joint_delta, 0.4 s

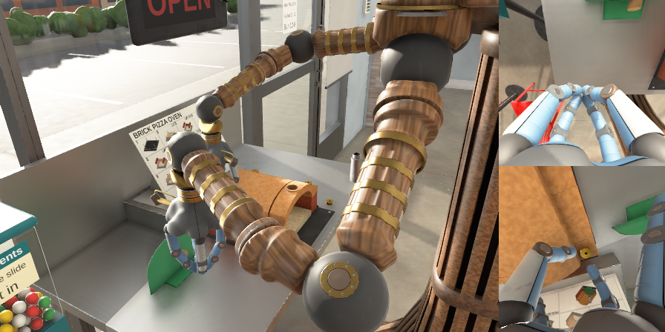R joints 6 84 -107 82 86 -72 53, 655 129 161, 0 0 -100, 91 43 0, 37, tips 0 -28 179, 143 0 160, 0 28 179, -145 0 159. L joints 98 62 -96 127 64 -102 163, 452 479 199, 0 0 -100, 71 -71 0, 5, tips 0 12 179, 13 0 180, 0 -12 179, -14 0 180. Torso joints 453. Base. Camera -26 1026 787, 47 -77 -43, -86 -51 -4

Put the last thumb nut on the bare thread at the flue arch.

R592548504661505483478501t500499500i503500497m500500500r498500498 L500500500499500500500499t500499500i499500500m501500500r501500499 B500500500
